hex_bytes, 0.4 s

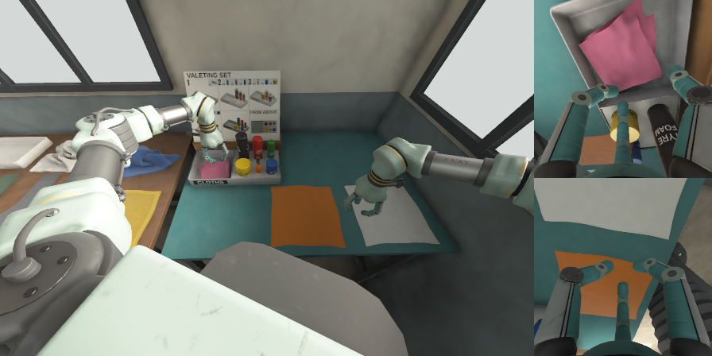R 316 543 321, 0 100 0, -36 0 -93, 34, tips 0 -24 147, 22 12 147, -22 13 146. L -221 546 570, 0 100 0, -31 0 95, 57, tips 0 74 147, 14 -8 146, -17 -10 147. Base. Head 22 50. Camera 652, 0 77 64, 100 0 0

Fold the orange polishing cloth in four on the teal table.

7717C18487FC804931E0F8008168027D67F680381A7E4803857523793819808A64BFD8006CF8098008008008067FB804800800800800800
